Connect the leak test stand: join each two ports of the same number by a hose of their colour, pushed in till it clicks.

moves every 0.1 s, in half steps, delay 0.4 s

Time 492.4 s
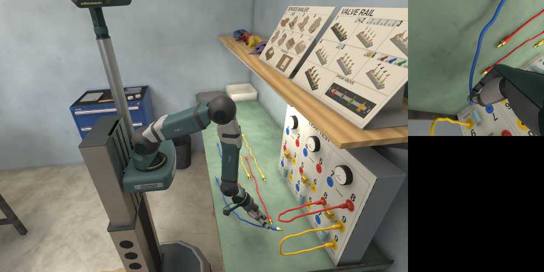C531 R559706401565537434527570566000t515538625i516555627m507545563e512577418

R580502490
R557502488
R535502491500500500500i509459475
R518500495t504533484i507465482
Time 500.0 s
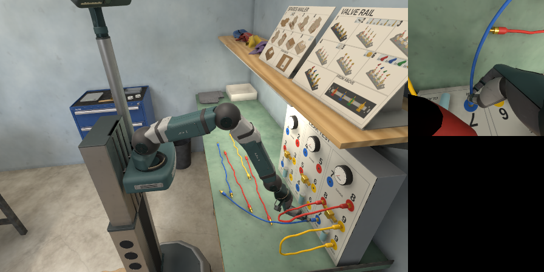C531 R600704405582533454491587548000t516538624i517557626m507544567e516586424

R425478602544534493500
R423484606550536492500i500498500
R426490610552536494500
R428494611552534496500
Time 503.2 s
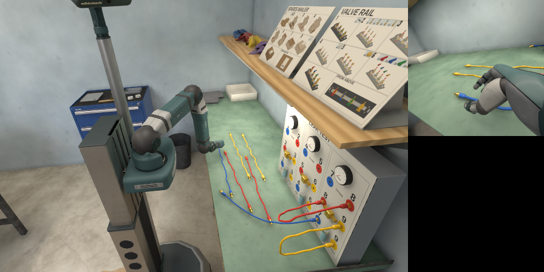C531 R509708566485559579598500518022t515521624i515573625m506543574e481594504

hold
R505504512t500510500i500490500
R512508525t501509499i501492499m500500499
R517518539t500503500i500497500m500500501
R519530545500498500500t500503500i500497500m500500501
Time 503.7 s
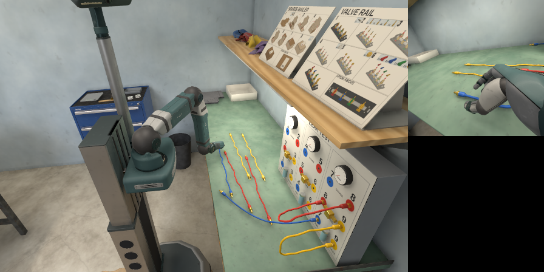C531 R509710566485559580598500518022t515521624i515573625m506543574e481596504

R515540537
R510546523t500501500i500498500
R505540510t501514496i502485496m500500498
R504526502t499500500i500499500m500501500
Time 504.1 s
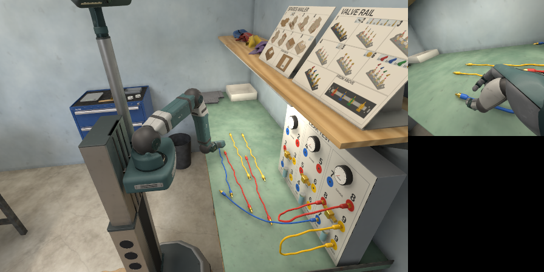C531 R512713572485559580598500519012t516528624i516566625m506543574e481599505

R502512498t500511497i501490497m500500498
R502506498t499494502i498507502m500500501
hold
Rt499492502i498507502
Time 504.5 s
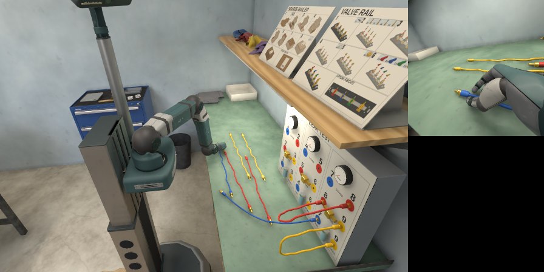C531 R513721577484559579598500520000t516535623i517557624m506543574e481608506

Rt499494502
Rt499495501
Rt499504501i501497501
Rt499506500i501496500
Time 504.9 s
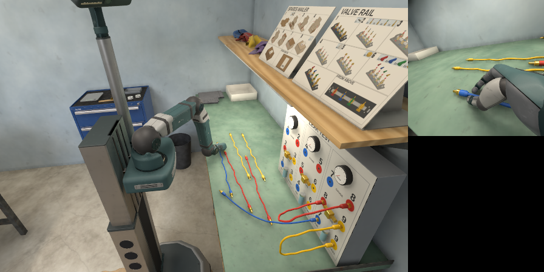C531 R514721577484559580598500519004t516533624i516561625m506543574e481610506

Rt499507500i501494500
Rt498508499i500493500
Rt498507499
Rt498507499i501493499
Rt498508499i501492498
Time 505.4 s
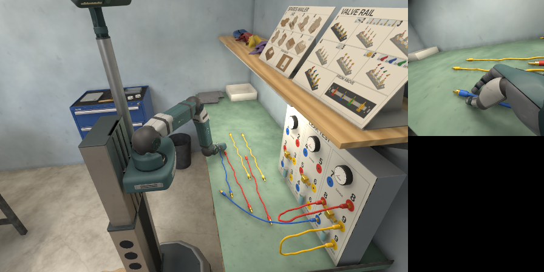C531 R514721577484559580598500519005t517532625i516560626m506543574e481609506

Rt499507499i501495499
Rt500517494i503483494m500500498
Rt502529487i506470486m500500497
Rt503537480i507462479m500500497
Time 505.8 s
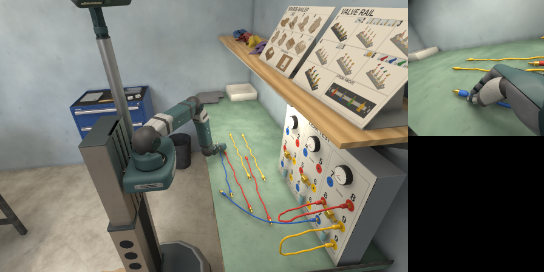C531 R513721577484558580598500519000t517536626i516555627m506543574e481609506

Rt503538481m500500497
Rm500500497
Rm500500497
R500502500m500500497
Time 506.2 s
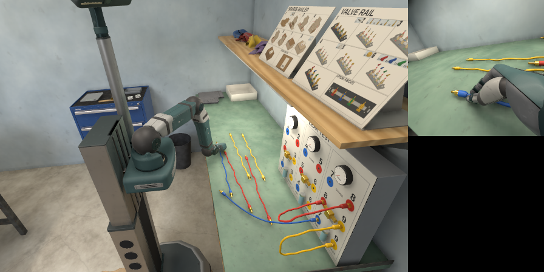C531 R513721577484558580598500519000t517537626i517554626m506543573e481609506

R500498502m500500497
R498490506m500500497
R497480516500498500500t502532486i506469485m501500497
R496476530500496500500t501524491i504476490m501500497
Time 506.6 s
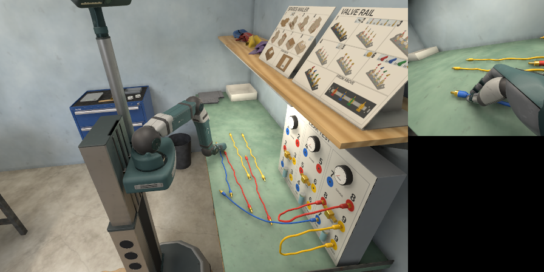C531 R514721577484558580598500519000t517537626i517554626m506544569e481609506

R495488546500494500500t500521492i503480492
R496502556500494500500m500501498
R495516548
R497522536500496500500t499524491i502476490
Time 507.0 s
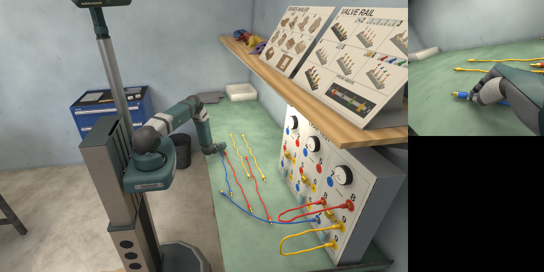C531 R513719578484559579598500520000t517537626i516554626m506544565e480607506

R498520522t499527489i502473488
R499514512t499521493i501480492m500501500
R500508504
hold
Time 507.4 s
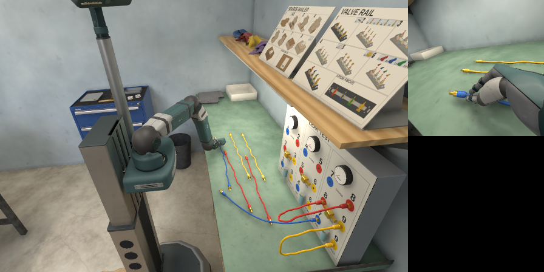C531 R512718588481559579597500524000t519537626i519554627m507544563e478610508

R500502500
hold
hold
hold
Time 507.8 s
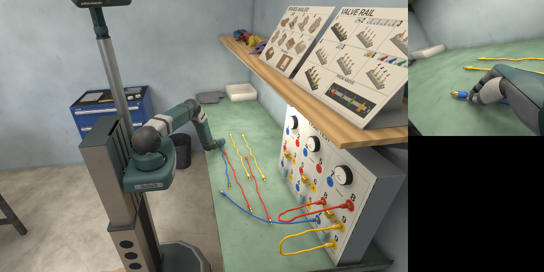C531 R512721592480559578597500525000t517537626i517554626m507545562e477614509

Rt499520492
Rt499513495i501487495m500499503
Rt498500497i499501498m500499506
Rt498492499i498511499m500498508
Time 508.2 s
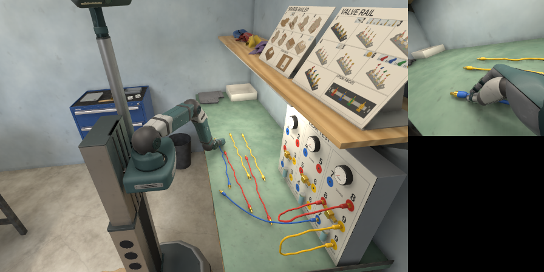C531 R512721592480559578597500525000t518537626i518554627m507545562e477614509

Rt498490499i498511498m499500506
Rt498490500i498510499m500500503
Ri499504500m500500502
Rm500500502
